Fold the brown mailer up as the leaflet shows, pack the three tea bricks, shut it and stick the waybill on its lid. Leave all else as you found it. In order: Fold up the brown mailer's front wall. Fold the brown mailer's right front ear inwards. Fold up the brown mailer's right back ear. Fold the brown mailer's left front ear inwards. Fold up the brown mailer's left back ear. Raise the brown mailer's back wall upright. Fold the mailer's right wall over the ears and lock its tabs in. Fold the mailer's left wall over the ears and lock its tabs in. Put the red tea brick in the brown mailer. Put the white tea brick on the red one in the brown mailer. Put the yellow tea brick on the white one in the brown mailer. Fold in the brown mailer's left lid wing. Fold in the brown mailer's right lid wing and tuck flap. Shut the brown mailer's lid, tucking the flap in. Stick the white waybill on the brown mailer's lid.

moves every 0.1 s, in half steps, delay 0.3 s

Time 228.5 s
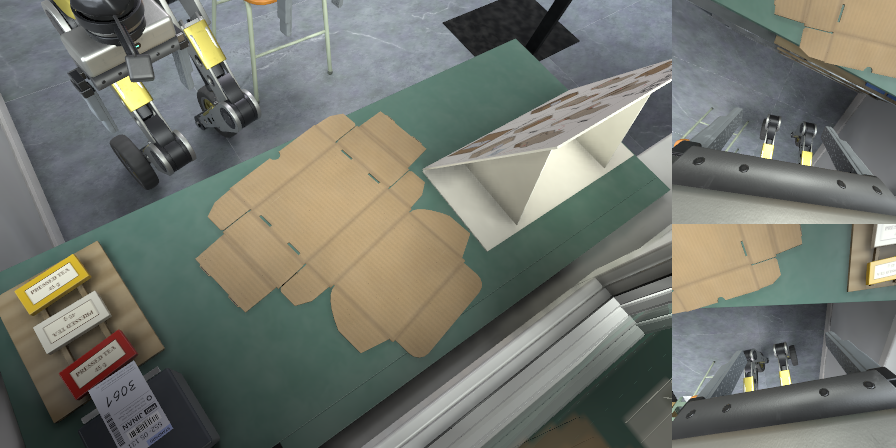C564 R443623349500600500429500429110e372579358 L497631411500600500429500429110e511588480

hold
B505500498
B517500491
B532500483
B545499477
L501502497 B553498473
R499502498 B556498471
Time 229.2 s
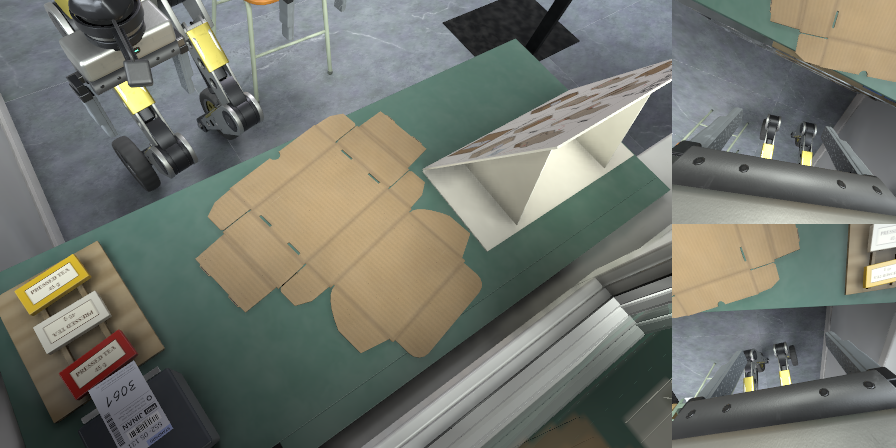C564 R444623346500600499428500431110e373579356 L499631406500600500428500431110e513588477

B553499472
B544499477
B530500484
R499498503 B514500492
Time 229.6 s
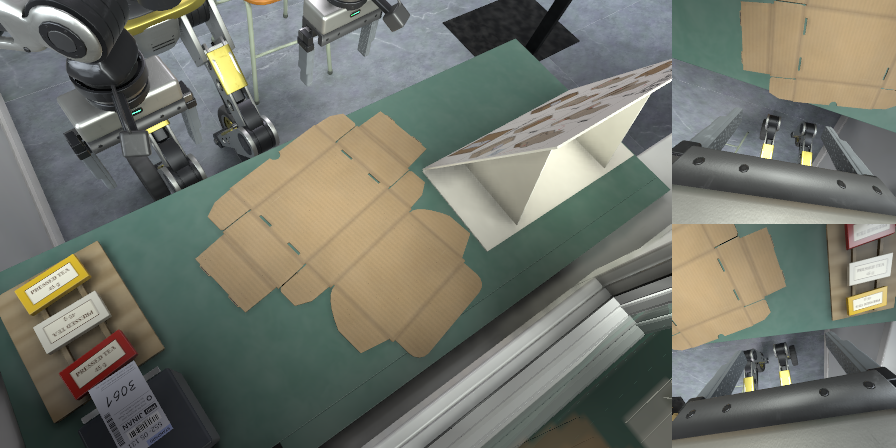C564 R449623324500600500423500437110e379579342 L509631380500600500423500437110e528588452

hold
hold
hold
hold
